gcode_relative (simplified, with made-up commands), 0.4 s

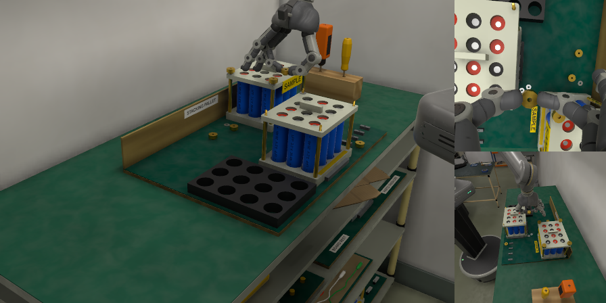R 622 91 207, -9 26 -96, 90 44 4, 17, tips 0 -22 157, 30 96 176, 0 18 159, -30 94 176. Base. Camera -393 843 623, 77 -45 -45, -50 -87 2

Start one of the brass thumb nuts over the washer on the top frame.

G91 G1 X-11.4 Y-29.9 Z-2.2 A0.2 B0.0 C-36.8 S2.2
